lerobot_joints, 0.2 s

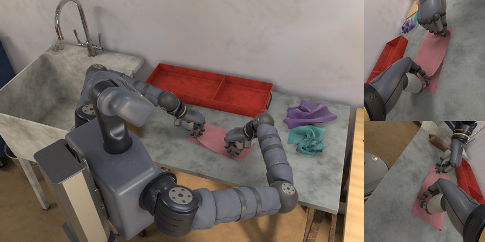R joints 71 23 -77 81 102 -72 -59, 510 -5 18, 1 -2 -100, -34 94 -2, 0, tips 15 40 123, 17 55 124, 6 45 63, -10 42 57, -22 41 52. L joints 75 61 -92 126 48 -55 49, 467 173 18, -1 1 -100, -89 46 1, 0, tips 16 -39 123, 17 -56 125, 6 -44 67, -10 -41 61, -22 -41 54. Torso joints 608. Base. Camera -229 -694 1141, 43 59 -68, 77 -63 -6
{"right_j1.pos": 70.6, "right_j2.pos": 23.3, "right_j3.pos": -76.8, "right_j4.pos": 80.7, "right_j5.pos": 102.0, "right_j6.pos": -71.9, "right_j7.pos": -59.0, "right_grip.pos": 0, "right_thumb_x.pos": 15.3, "right_thumb_y.pos": 40.1, "right_thumb_z.pos": 122.8, "right_index_x.pos": 17.0, "right_index_y.pos": 55.1, "right_index_z.pos": 124.0, "right_middle_x.pos": 6.2, "right_middle_y.pos": 44.7, "right_middle_z.pos": 63.4, "right_ring_x.pos": -9.8, "right_ring_y.pos": 42.1, "right_ring_z.pos": 56.7, "right_little_x.pos": -22.0, "right_little_y.pos": 41.2, "right_little_z.pos": 51.5, "left_j1.pos": 75.3, "left_j2.pos": 61.2, "left_j3.pos": -92.5, "left_j4.pos": 125.9, "left_j5.pos": 48.2, "left_j6.pos": -55.2, "left_j7.pos": 49.1, "left_grip.pos": 0, "left_thumb_x.pos": 15.9, "left_thumb_y.pos": -39.1, "left_thumb_z.pos": 123.3, "left_index_x.pos": 17.0, "left_index_y.pos": -55.8, "left_index_z.pos": 124.7, "left_middle_x.pos": 6.2, "left_middle_y.pos": -44.2, "left_middle_z.pos": 66.9, "left_ring_x.pos": -10.3, "left_ring_y.pos": -41.2, "left_ring_z.pos": 61.1, "left_little_x.pos": -22.1, "left_little_y.pos": -40.7, "left_little_z.pos": 53.5, "t1.pos": 608.2, "forward.pos": 0.0, "left.pos": 0.0, "turn_left.pos": 0.0}

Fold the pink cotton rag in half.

{"right_j1.pos": 70.6, "right_j2.pos": 23.6, "right_j3.pos": -76.7, "right_j4.pos": 80.8, "right_j5.pos": 102.0, "right_j6.pos": -72.1, "right_j7.pos": -59.2, "right_grip.pos": 6, "right_thumb_x.pos": 15.3, "right_thumb_y.pos": 31.0, "right_thumb_z.pos": 124.3, "right_index_x.pos": 15.4, "right_index_y.pos": 63.1, "right_index_z.pos": 125.5, "right_middle_x.pos": 6.3, "right_middle_y.pos": 44.1, "right_middle_z.pos": 71.7, "right_ring_x.pos": -9.8, "right_ring_y.pos": 40.1, "right_ring_z.pos": 63.9, "right_little_x.pos": -20.9, "right_little_y.pos": 38.7, "right_little_z.pos": 58.2, "left_j1.pos": 75.2, "left_j2.pos": 61.5, "left_j3.pos": -92.5, "left_j4.pos": 126.4, "left_j5.pos": 48.0, "left_j6.pos": -55.2, "left_j7.pos": 49.3, "left_grip.pos": 9, "left_thumb_x.pos": 15.1, "left_thumb_y.pos": -29.7, "left_thumb_z.pos": 124.2, "left_index_x.pos": 15.2, "left_index_y.pos": -62.6, "left_index_z.pos": 125.6, "left_middle_x.pos": 6.2, "left_middle_y.pos": -43.7, "left_middle_z.pos": 70.2, "left_ring_x.pos": -10.4, "left_ring_y.pos": -41.0, "left_ring_z.pos": 63.5, "left_little_x.pos": -21.4, "left_little_y.pos": -40.2, "left_little_z.pos": 55.6, "t1.pos": 608.2, "forward.pos": 0.0, "left.pos": 0.0, "turn_left.pos": 0.0}
